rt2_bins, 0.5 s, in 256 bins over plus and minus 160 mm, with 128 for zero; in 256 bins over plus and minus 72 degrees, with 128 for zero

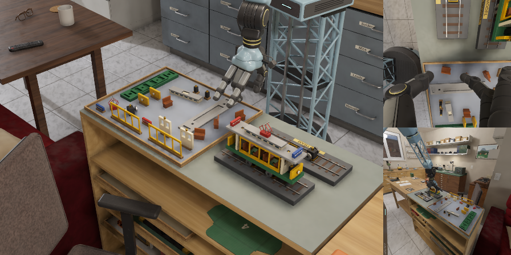R 581 416 1002, 3 1 -100, 99 15 4, 62, tips 0 -44 176, 30 122 159, 0 41 178, -30 125 157. Camera 1609 1631 1957, -45 -69 -57, -83 56 -2

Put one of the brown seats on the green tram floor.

0 130 105 85 128 128 116 150 128 128 128 128 128 128 128 128 128 128 128 128
